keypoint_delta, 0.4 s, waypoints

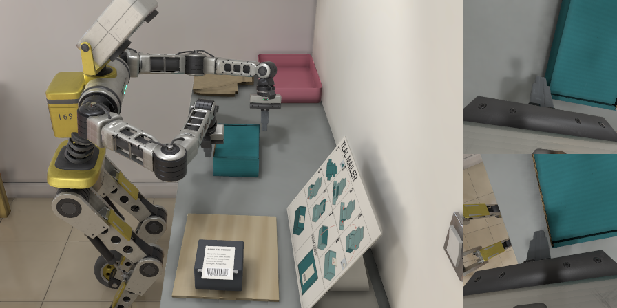R -77 923 1480, 2 95 31, 100 0 -6, 0. L 123 924 1660, -2 95 -31, -100 0 5, 0. Base. Camera 1001, 0 53 85, 100 0 0

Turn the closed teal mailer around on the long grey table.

R541507475495500502504500501 L459508525500500500500500500 B500500500
